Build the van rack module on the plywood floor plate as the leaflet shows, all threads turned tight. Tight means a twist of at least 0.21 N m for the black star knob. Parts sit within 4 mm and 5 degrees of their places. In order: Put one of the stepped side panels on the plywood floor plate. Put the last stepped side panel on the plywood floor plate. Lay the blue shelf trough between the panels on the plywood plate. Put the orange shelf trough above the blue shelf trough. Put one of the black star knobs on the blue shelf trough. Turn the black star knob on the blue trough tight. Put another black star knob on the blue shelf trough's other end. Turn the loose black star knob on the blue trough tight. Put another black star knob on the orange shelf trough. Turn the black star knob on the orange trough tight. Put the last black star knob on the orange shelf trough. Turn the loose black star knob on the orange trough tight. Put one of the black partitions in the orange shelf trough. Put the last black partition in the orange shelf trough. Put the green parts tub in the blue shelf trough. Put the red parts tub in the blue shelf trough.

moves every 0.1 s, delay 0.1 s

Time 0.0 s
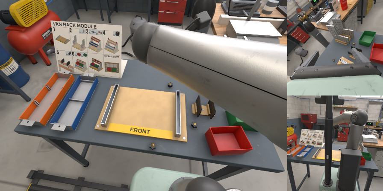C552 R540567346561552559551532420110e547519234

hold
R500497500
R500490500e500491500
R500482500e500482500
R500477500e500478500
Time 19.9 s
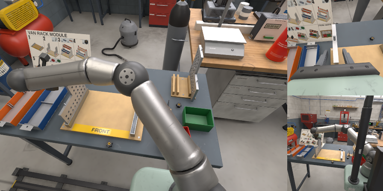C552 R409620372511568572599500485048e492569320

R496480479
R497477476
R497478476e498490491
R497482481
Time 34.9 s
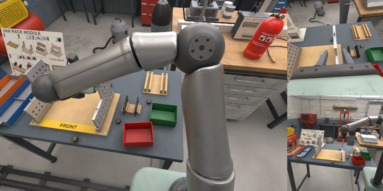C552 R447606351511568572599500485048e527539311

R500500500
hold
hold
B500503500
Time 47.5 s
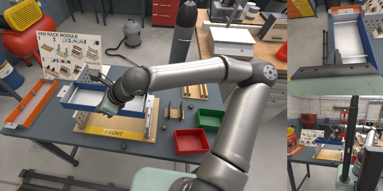C552 R457613322434575510515500599003e585573326

R502532507e500513506
R502523506
R501515505
R501508503
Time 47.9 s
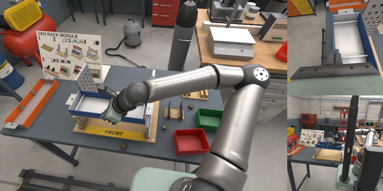C552 R457628324435575510515501599003e585579328

hold
hold
R500499500
hold
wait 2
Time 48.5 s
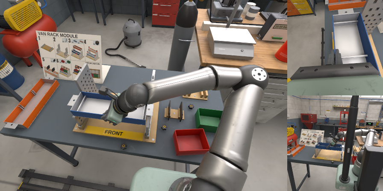C552 R457631325435575510515500599003e585580329

R501501500
R501505500
R501510500501500500500
R501514499
R501516499
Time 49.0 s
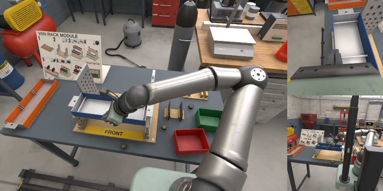C552 R457633325435575510515500599003e585580329

R501517500
R500516501e499511505
R500514501e499511505
R501510500e499507503
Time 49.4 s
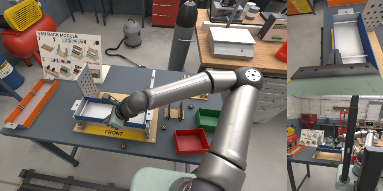C552 R457641325435575510515500599003e585584331

R501506499e500502501
hold
R500500500
hold
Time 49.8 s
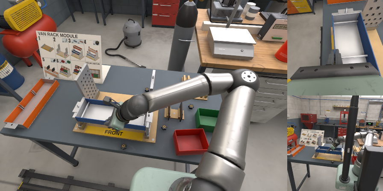C552 R458644325435575510515500599003e585586332

hold
R500501500500500500527
hold
hold
hold
